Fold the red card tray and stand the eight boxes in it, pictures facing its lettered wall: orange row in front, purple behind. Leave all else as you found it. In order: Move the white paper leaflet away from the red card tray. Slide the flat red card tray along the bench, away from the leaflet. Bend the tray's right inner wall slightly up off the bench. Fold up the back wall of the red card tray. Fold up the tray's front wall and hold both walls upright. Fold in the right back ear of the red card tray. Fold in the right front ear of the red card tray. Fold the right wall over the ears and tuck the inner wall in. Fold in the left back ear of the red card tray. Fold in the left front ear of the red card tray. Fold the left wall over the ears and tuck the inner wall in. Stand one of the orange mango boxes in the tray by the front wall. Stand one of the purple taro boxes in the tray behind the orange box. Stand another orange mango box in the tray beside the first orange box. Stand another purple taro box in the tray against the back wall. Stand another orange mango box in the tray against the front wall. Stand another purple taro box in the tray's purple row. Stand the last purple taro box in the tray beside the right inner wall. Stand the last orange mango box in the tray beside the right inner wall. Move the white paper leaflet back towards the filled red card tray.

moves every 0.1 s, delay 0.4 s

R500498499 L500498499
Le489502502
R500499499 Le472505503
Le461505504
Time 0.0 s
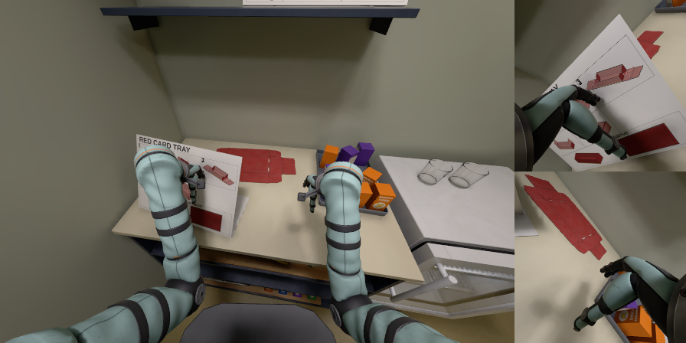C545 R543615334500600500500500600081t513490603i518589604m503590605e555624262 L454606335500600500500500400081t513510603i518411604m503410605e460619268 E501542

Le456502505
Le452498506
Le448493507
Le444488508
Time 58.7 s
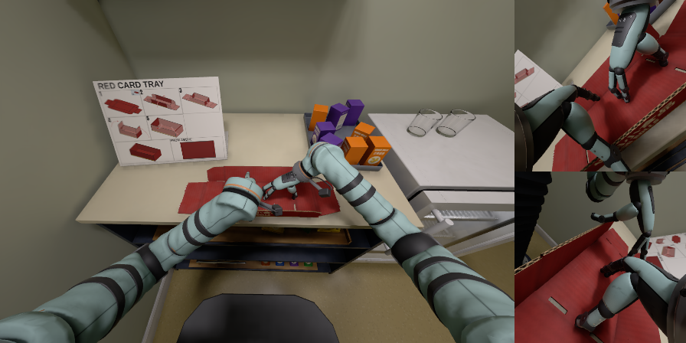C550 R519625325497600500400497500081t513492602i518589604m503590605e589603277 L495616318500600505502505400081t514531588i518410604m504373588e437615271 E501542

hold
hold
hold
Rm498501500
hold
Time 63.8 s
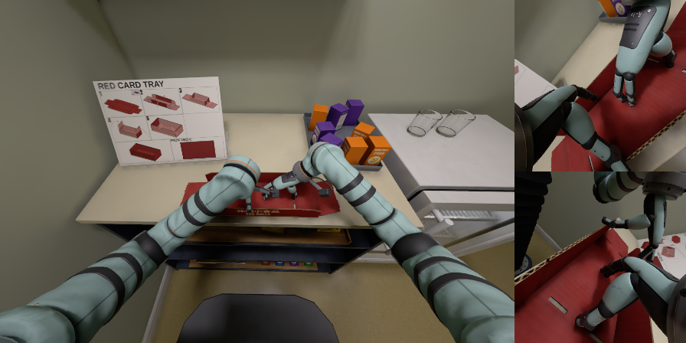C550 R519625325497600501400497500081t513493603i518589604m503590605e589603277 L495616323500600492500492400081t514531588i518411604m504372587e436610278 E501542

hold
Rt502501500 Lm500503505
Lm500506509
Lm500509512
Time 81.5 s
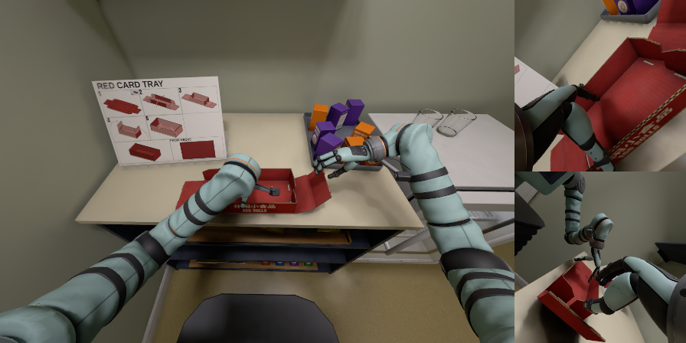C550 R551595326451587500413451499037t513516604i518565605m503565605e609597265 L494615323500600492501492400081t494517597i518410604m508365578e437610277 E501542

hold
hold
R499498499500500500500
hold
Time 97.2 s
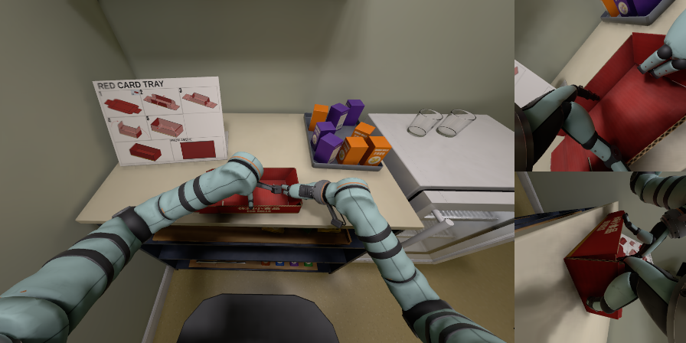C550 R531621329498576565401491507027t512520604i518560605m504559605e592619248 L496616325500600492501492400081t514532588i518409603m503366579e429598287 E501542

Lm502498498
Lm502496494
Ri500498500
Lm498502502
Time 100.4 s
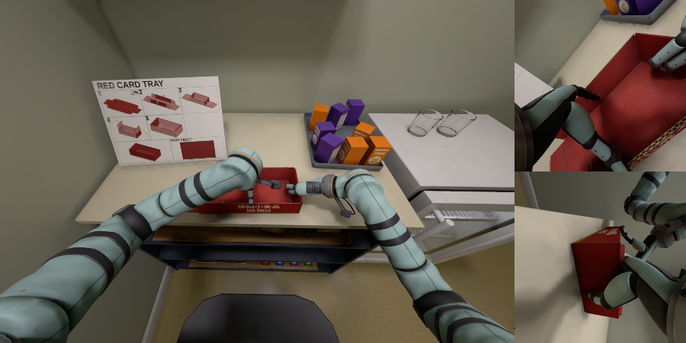C550 R532621331479576562402485486010t515530603i519553604m504552605e597616251 L496616327501600490501490400081t514532588i518409603m504373587e429597287 E501542

Rt501522490i499487495m500492497
Rt502525488i499486494m500491496
hold
Rt502526487i500486494m500490496
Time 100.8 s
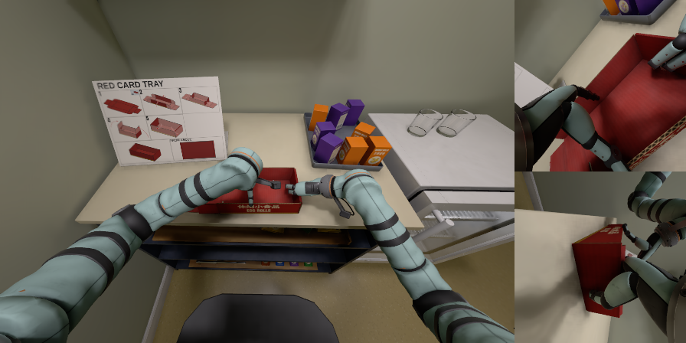C550 R532621331486577563401490490007t514531603i518551604m504550604e596616251 L496616327500600491501491400081t514532588i518409603m504373587e429597287 E501542

hold
hold
R499501500501501498500t502523489i499488495m501492496
R498503500501502497500t501519492i498492497m501493497
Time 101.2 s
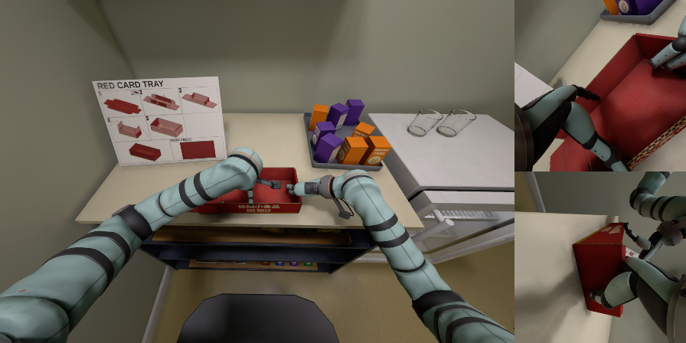C550 R533621331487577563401491491004t513532603i517549604m503549604e596616251 L496616327500600491501491400081t514532588i518409603m504373587e429597288 E501542

R498506500t500515494i498494498m501494498
R499508500t500513495i499495498m501496498
R499509500t501511496i500496499
R499511500t503511496m500497498
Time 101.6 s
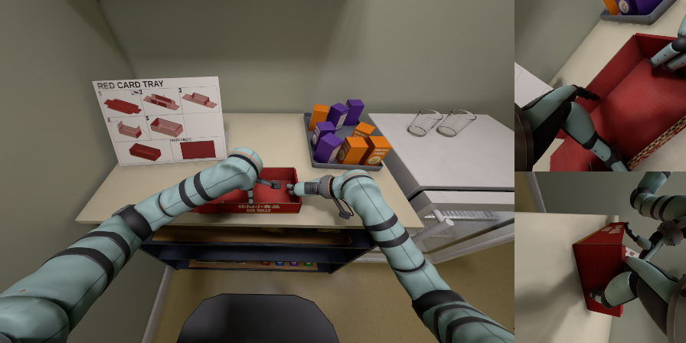C550 R533621331489577563401492492003t513532603i519548604m503548604e596616252 L496616327500600491501491400081t514532588i518409603m504373587e429597288 E501542

Rt504510497m500498499
Rt504510497i500497499
Rt504510497
R500508501t504510497i500498499
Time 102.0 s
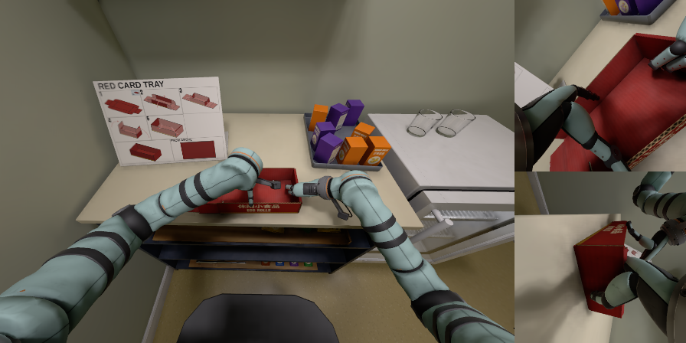C550 R533622332491577563400493494004t510531603i517548604m504548604e596616252 L496616328501600491501491400081t514532588i518409603m504374588e429597288 E501542

hold
Rt504509497
Rt503507498i500498499m500499499 L500502499
R500504501t501502500i500499500m500499500 L500497499
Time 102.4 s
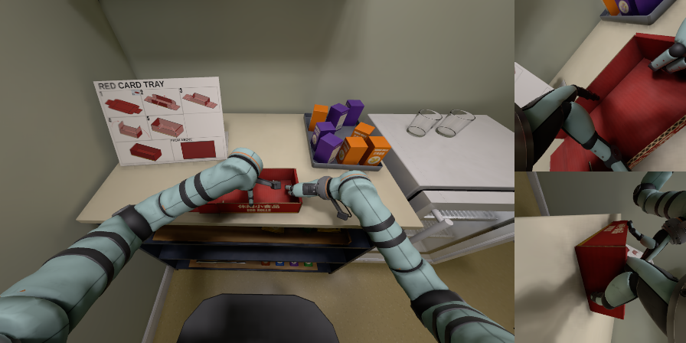C550 R532623332491578562400493494005t510530603i517548604m504548604e596616252 L496616328501600491501491400081t514532588i518409603m504375589e429597288 E501542

R500500501t500499500i500501500m500501500 L500489500
R500497501t500499500i500501500m500501500e496503497 L500476500m499492491
R500495501t500498500i500502500m500502500 L500469499m499488487e500477515
Rt500498500i500503500m500503500 L500478498m499493492
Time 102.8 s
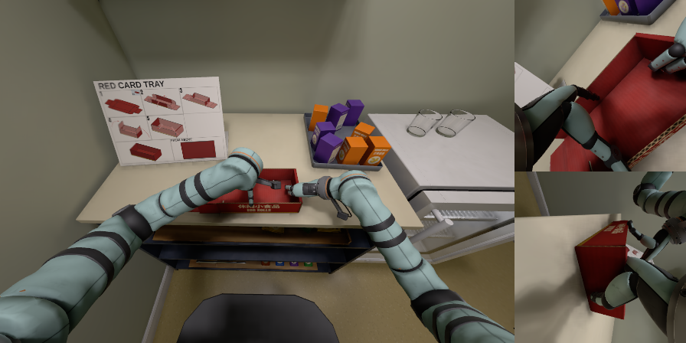C550 R533623331491578562400494494006t510530603i517549604m503549604e596616252 L496615327500600491501491400081t514532588i518409603m504376591e429597288 E501542

Rt500494500i500506500m500506500 Lm500501500
Rt501488501i500513501m500512501
Rt502485501i500515501m500514501 Lm500501502
L499498499
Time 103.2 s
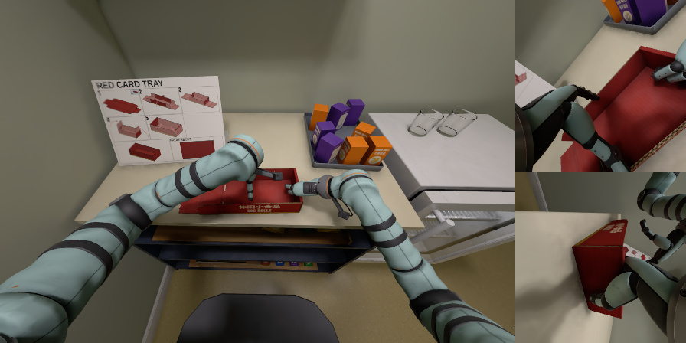C550 R532621331491577563400494493010t510528604i517550604m503551604e595616251 L496606327500600491501491400081t513531588i518409603m504369583e429591291 E501542

Rt502494500m500506500
Rt501497500 L500499499
hold
R499498499
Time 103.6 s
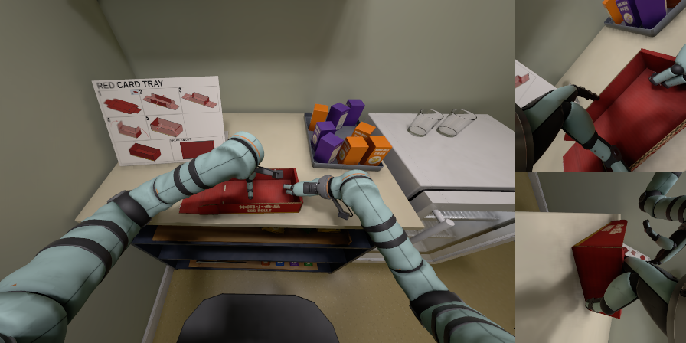C550 R532621331491577564400493493039t511514605i517566605m503565605e595616251 L496605327500600491501491400081t513531588i518409603m504371585e429590292 E501542

L499499499
R500498498 L498500499
R500498498501500500500
hold
hold
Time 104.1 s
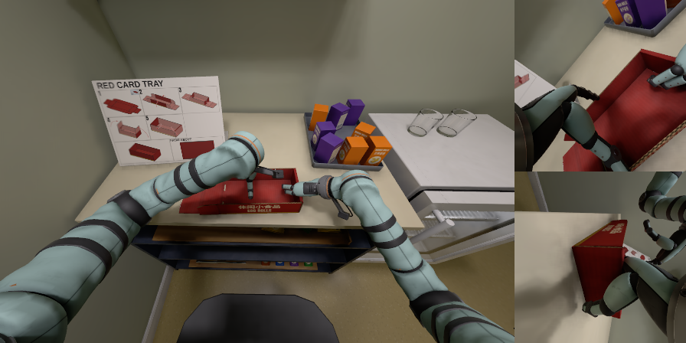C550 R532621331491577564400493493044t512511605i517567605m503568605e595616251 L496605327500600491501491400081t513531588i518409603m504371586e429590292 E501542

hold
hold
hold
hold
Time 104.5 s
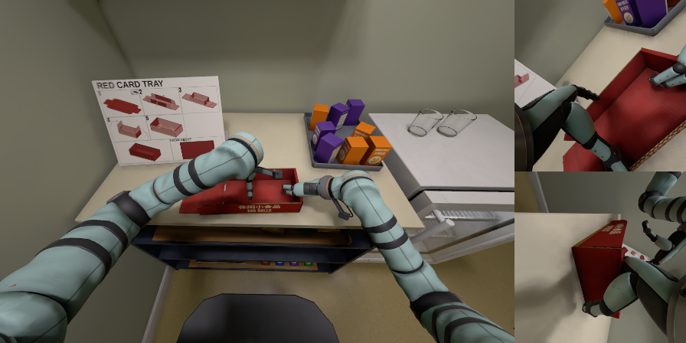C550 R532621331491576564400493493044t512511605i517567605m503568605e595616251 L496606327500600491501491400081t513531588i518409603m504371586e429590292 E501542

R499492499496500500500 L494486501503505498500t499496504i500506502m500527517
R499485499491500500500 L488476504507510495500t499491508i500511502m500549519
R499477498485500500500 L483482508511515491500t500489509i500512501m500545513
R499471498480500500500 L479493511514518489500t500490507i500509500m500525503
R499469498476500500500 L476497513516520489500t500493504m500509500
R495471498474500500500 L476497513516521489500t500493503i500507499m500509500
R477481499478501498500e488471540 L476498513516521488500t500491504i500509499m500512500
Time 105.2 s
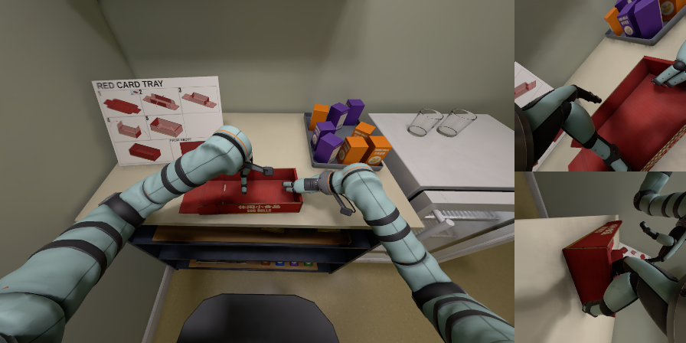C550 R532617330490582556400493494044t512511605i517567605m503568605e597614255 L492600328505600497490498401081t512526594i518418607m504407604e425590291 E501542

R457491499483501496500e470482539 L476498513516520488500t500490504i500509499m500511500
R447497498486500495500e462485537 L476499513516520488500t500490503i500505500m500505500
R448502498488500495500e460488530 L476499513516521488500t500491502m500503500
R462517498491501497500 L476499514516521488500t500492501e483498482
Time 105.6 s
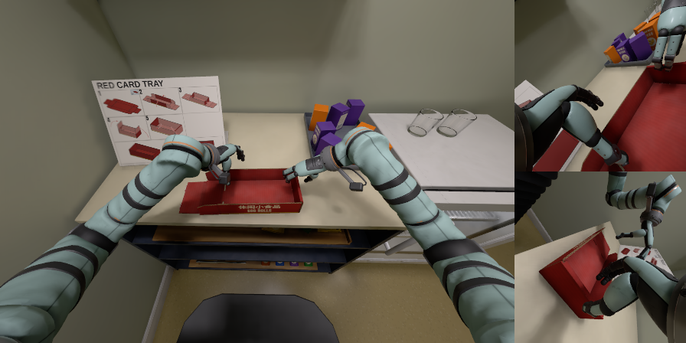C550 R528605329492598521400493497044t512511605i517567605m503568605e600595276 L482598336527595518459528413073t513514601i518430605m504428605e406600274 E501542

R478533498495501499500 L477498515516520488500t500489500e494502490
R491540498498500500500 L478498515516520489500t500488500e508509499
R499538499 L480499514516520489500t500489500
R501527499 L483505512515518490500t500497500i500503500m500501500
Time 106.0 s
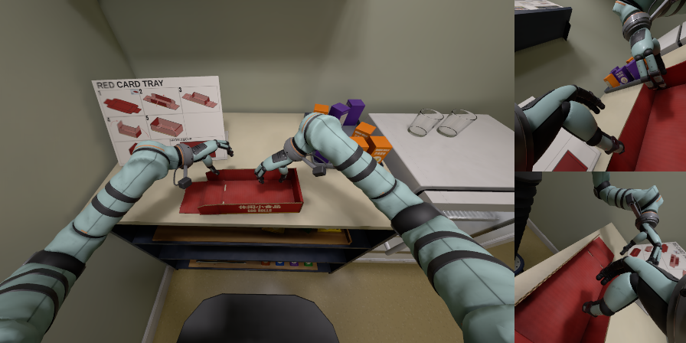C550 R508608328500600502400500499044t512511605i517567605m503568605e585591288 L473598342550583527443554439056t513502604i518435605m504434605e396600263 E501542

R501515499 L486511509512515491500t501489499i500509498m500505499
R501507499 L492508504507509495500t500496500i500499500m499500500
Lt500491499i500502500m500502500
Ri501501501 Lt499501500i500495501m500497501
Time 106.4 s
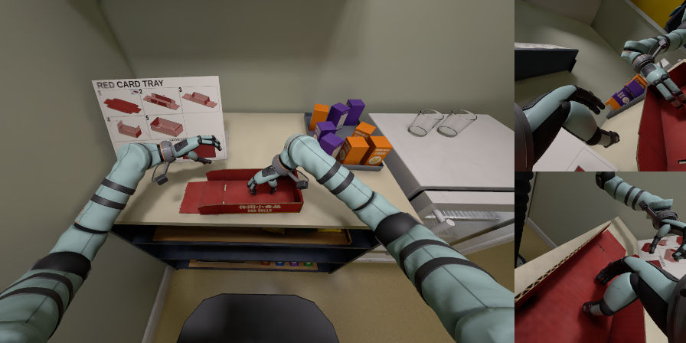C550 R505623327500600499400500499044t512511605i517567605m503568605e581598285 L464598348568568527440573467043t513491605i518435605m504435605e399603263 E501542

Rt501501500m500502501
Lm500498500
Rt501502500
L501498501t500501500
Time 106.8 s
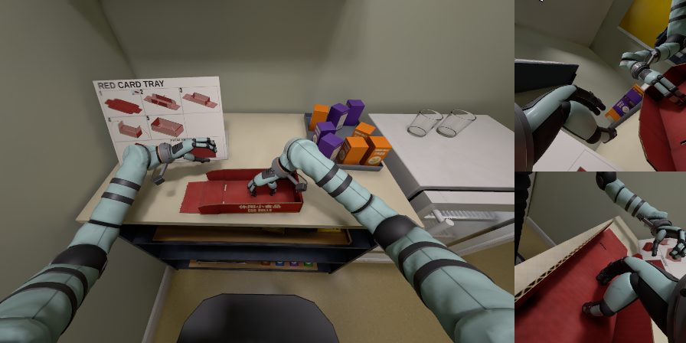C550 R505624328500600500400500499044t512510605i517567605m503567605e581599284 L461601350575561525442579481033t513484604i518438605m503437605e405605267 E501542

Ri501502501m500502501
L501499500
Rt501502500i501502500 L501499500
hold
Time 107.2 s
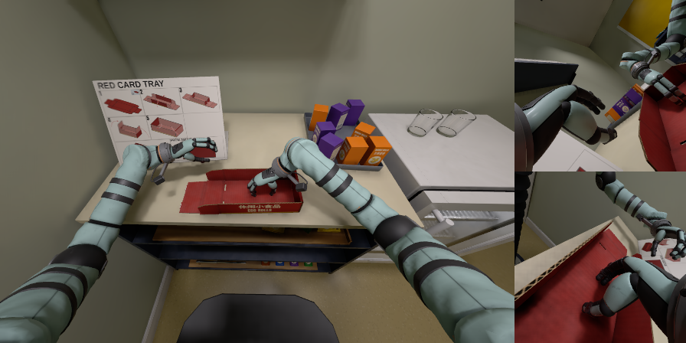C550 R505624328500600500400500499044t512510604i518567605m504567605e581599284 L461601350575562525441579480039t512486604i518435605m503435605e405605267 E501542

Rt501502500m500503501
L500502498500499500500
L500507495500498500500
Rt501503500i500502500m499503501 L499516494500498499500
L499527494
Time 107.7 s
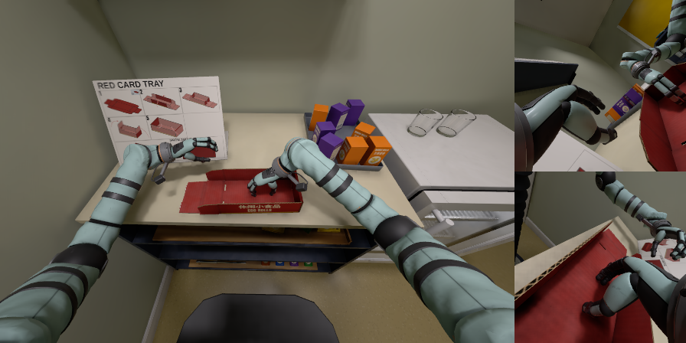C550 R505624328499600500400499499044t513510604i518567605m504567605e581599284 L462601350575562525441579480039t512487604i518435605m503435605e405605267 E501542

L499527492500499500500
L498516488
L501506480
Ri501502501 L508501470
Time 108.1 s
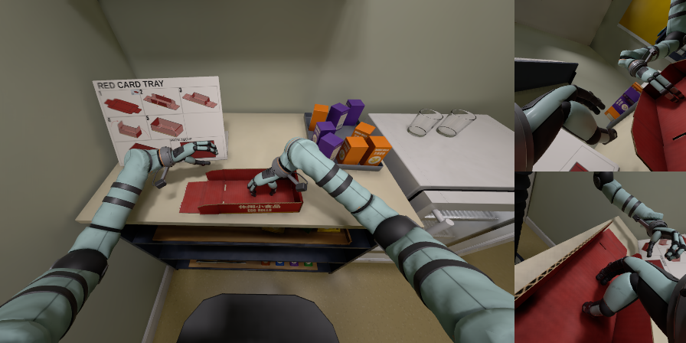C550 R505624328500600500400500499044t513511604i518567605m504567605e581599284 L461607349574561527443579479039t512487604i518435605m503435605e407609263 E501542

L518499468
L528498473
L536498484t502500501
L539499497
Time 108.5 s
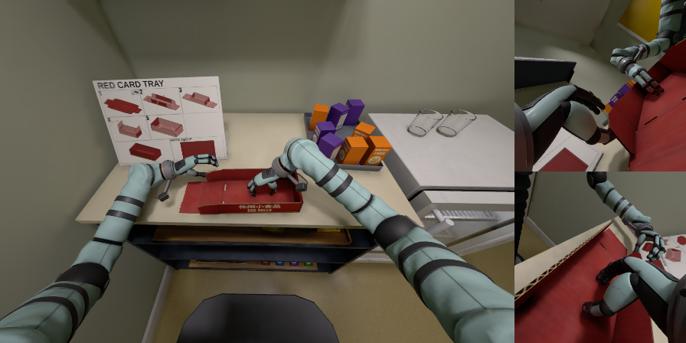C550 R505624328500600500400500499044t513511604i518568605m503567605e581599284 L461613343574561527443579479039t512486604i518435605m503435605e406612257 E501542

L536499510
L529500521t502499500
Rm500503501 L520500522
L510499515
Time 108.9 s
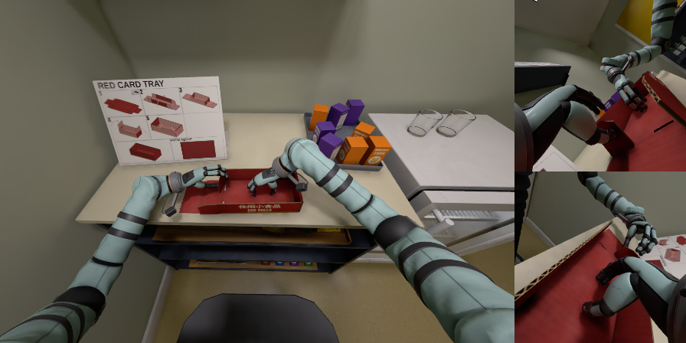C550 R505624328499600500400499499044t513511604i518567605m503568605e581599284 L473613332574562528442579478040t511487604i518435605m503435605e408617249 E501542

L503495508t500499500
L500489503
L498479498t499498499
Rm499503501 L496465492
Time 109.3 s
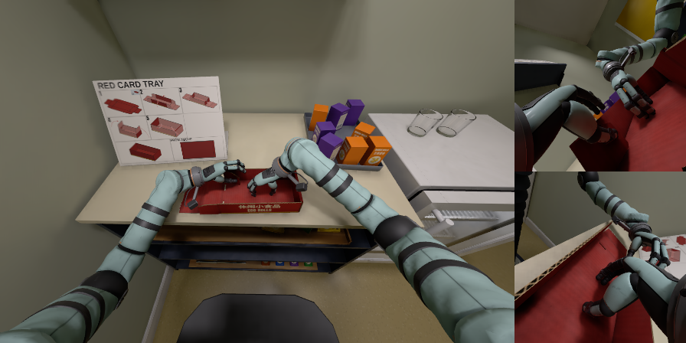C550 R505624328499600500400499499044t513511604i518567606m503568605e580599284 L485613339574561527442579479040t514487605i518435605m503435605e416617258 E501542

L490467483500501500500
L481483472500503500500t499501500
Ri500502500 L475495465500505500500
Rt501503501 L474499463500505499500
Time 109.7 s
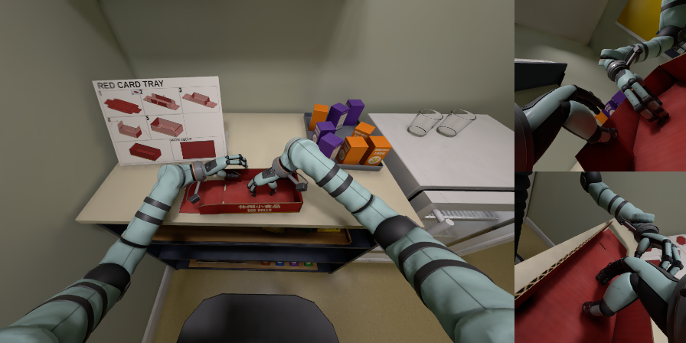C550 R505624328499600500400499499044t513511604i518568606m504568605e581599284 L486609341574561527442579479039t514486605i518435605m503435605e415616260 E501542

L474501463
L474502463500502500500
Rm500502501 L475503463500502500500
L475504463
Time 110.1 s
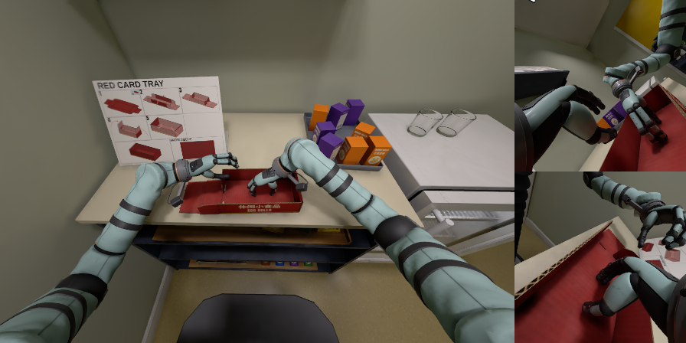C550 R505624328499600500400499499044t513511604i518568605m503568605e581599284 L477600328575562524441579481039t513486604i518435605m503435605e403614250 E501542

L480514472
Rt501502499 L491530488
L498533502
L498521511
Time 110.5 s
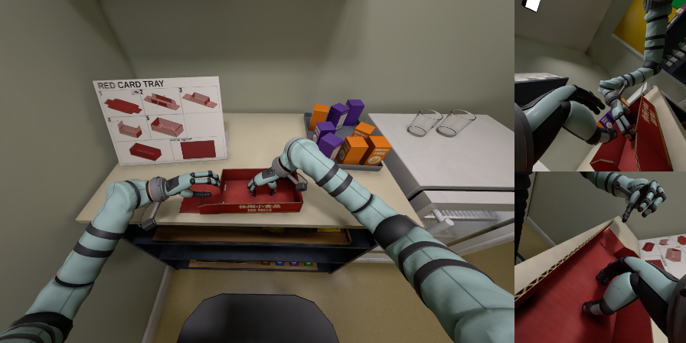C550 R505624328500600500400500499044t513511605i518568605m503568605e581599285 L468601313575562523441579483039t513486604i518435605m503435605e397613237 E501542

L500508520
Rm501502501 L506502530
L516500533500503501500
Ri501503500 L527499528500508500500
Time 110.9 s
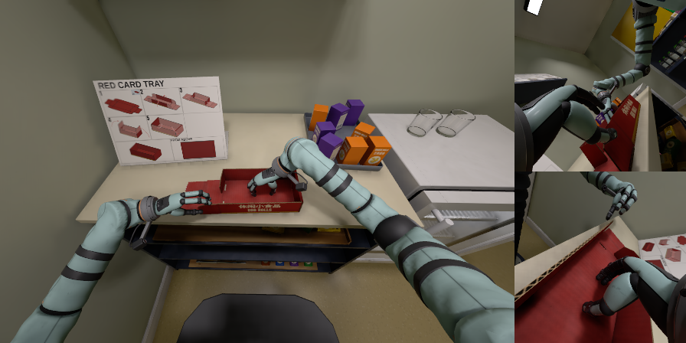C550 R505624328500600500400500499044t513511605i518567605m503568605e581599285 L463611307576561522441579483039t513486604i518435605m503435605e398615227 E501542

L535498517500513500500
L538498504500516501500t498500500
Ri500503500 L536499491500517501500
Rt501503501m500502502 L530499480500516500500
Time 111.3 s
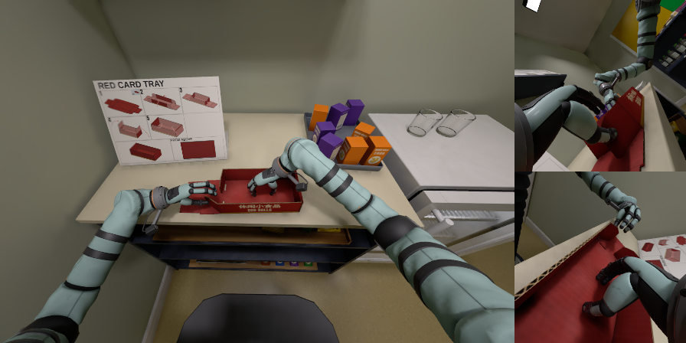C550 R505624328499600500400499499044t513511604i518567605m503568605e581599284 L467614320577561519440579485039t514486604i518435605m503435605e403616244 E501542

L521499478500512500500
L511498484500506500500
Rt500503500i499499500 L504495492
Ri499498500 L501490497t501499501
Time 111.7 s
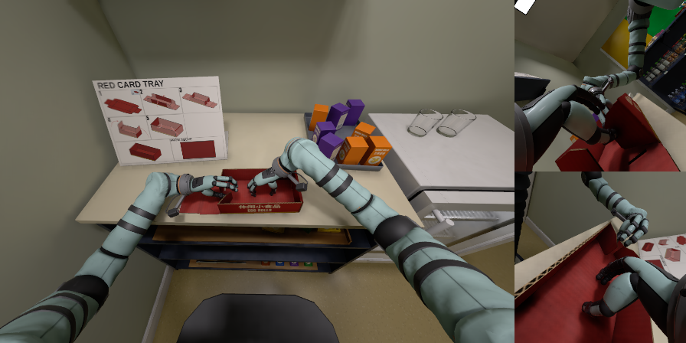C550 R505624328499600500400499499045t513511604i518568605m504568605e581599284 L481613320579562502438579498040t512487604i518435605m503435605e408615255 E501542

L499479503500499500500
Ri500498500 L496466508500498500500t502498500
L485468513500497502500t502498500
L469484518500495506500t501500500
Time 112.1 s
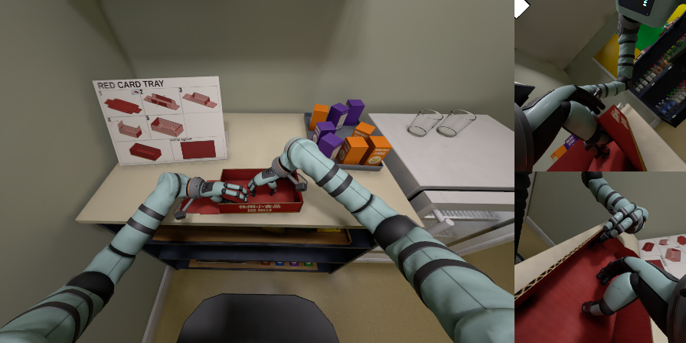C550 R505624328500600501400500499046t513511605i518570605m504567605e581599284 L487613313578562493439579505040t511487604i518435605m503435605e409615256 E501542

L457497520500494510500
Rt500504499 L453502519501495512500
L453505515501496513500
Rt500504500 L454509509500497514500
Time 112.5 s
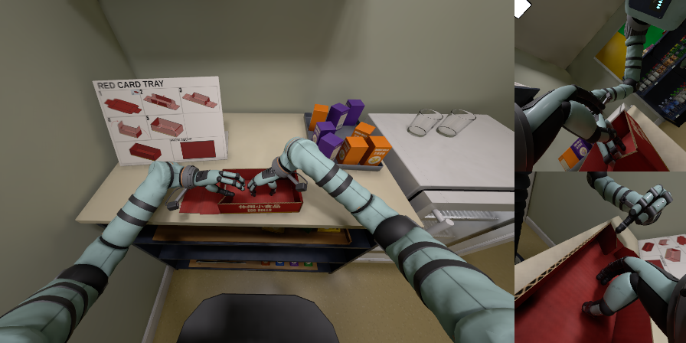C550 R505624328500600501400500499045t513511605i517568605m503568605e580599284 L484601317578563495437578504038t512486605i518435605m503435605e405610260 E501542

L453512505500498515500
L453515501500499516500
L460521499499500514500
Ri501499501 L469529499499500511500
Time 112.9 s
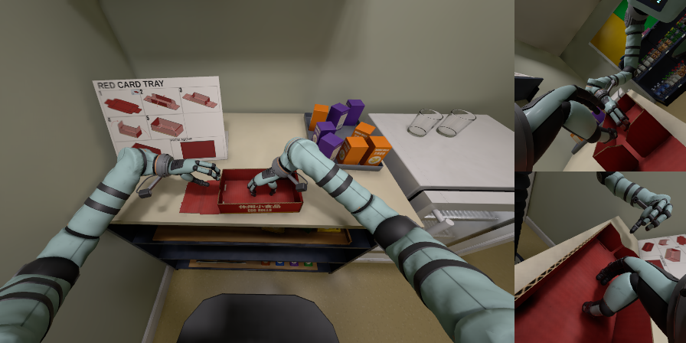C550 R505624328499600501400499499043t513512604i518567605m504567605e581599284 L461603325564577502423564498039t513486605i518435605m503435605e392599260 E501542

L481526500500500507500
L493512500
Rm500504501 L499502499
Rt500502500
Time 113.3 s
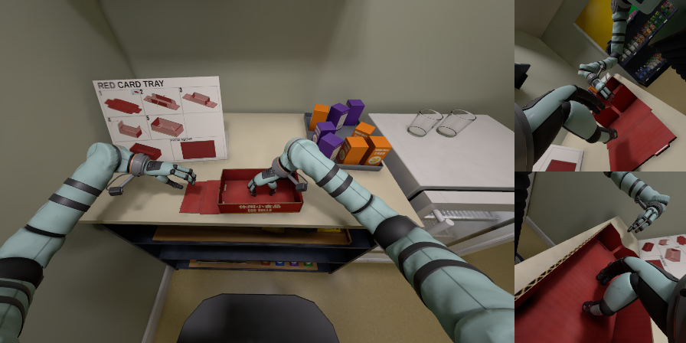C550 R505624328500600501400500499043t513512604i518567605m503567605e581599284 L442612325546589502412546497039t513486605i518435605m503435605e385593257 E501542

Ri501500500
L503501500
L505507501
L505510501
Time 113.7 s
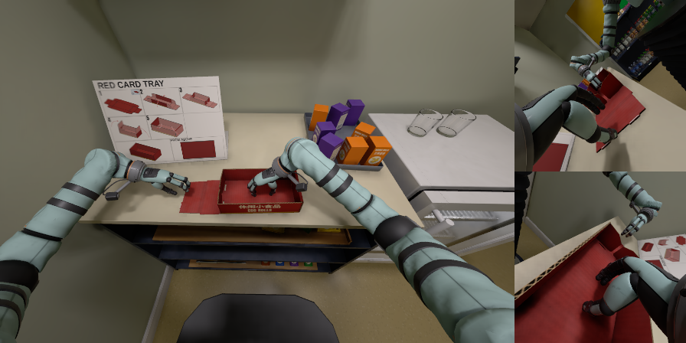C550 R505624328499600500400499499043t513512605i518567606m504567606e581599284 L438618325543590502410543497039t513486605i518435605m503435605e385594256 E501542

Rt500501500m499504501 L504509500
L504506500
L504503500500499500500
Ri500500499 L506501500
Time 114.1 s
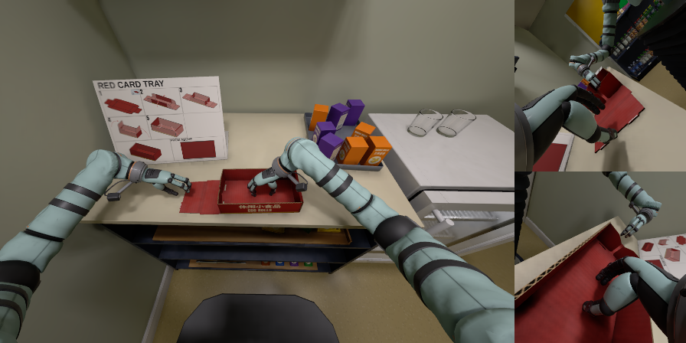C550 R505624328499600500400499499043t513512605i518567606m504567605e581599284 L439619325543590502410543497039t513486605i518435605m503435605e386594256 E501542

L510500500t500501499
Rm500505501 L512500501
L513500501
Rt501500500i500501501 L511497500
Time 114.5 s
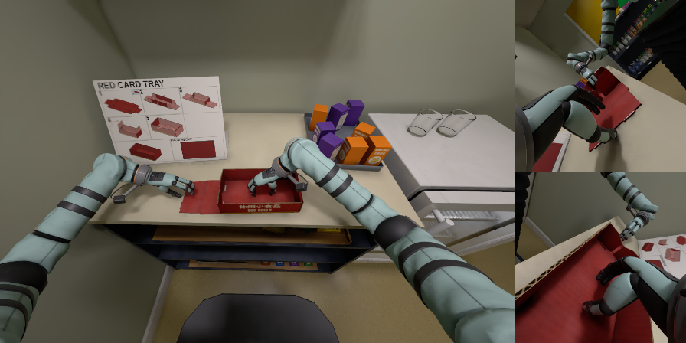C550 R505624328499600500400499499043t513512605i518567606m503567605e581599284 L440622326543590502410543496039t513486605i518435605m503435605e387596256 E501542

L507493500
L504488500t500493500
L502484500t500490500
L503483500t500488500
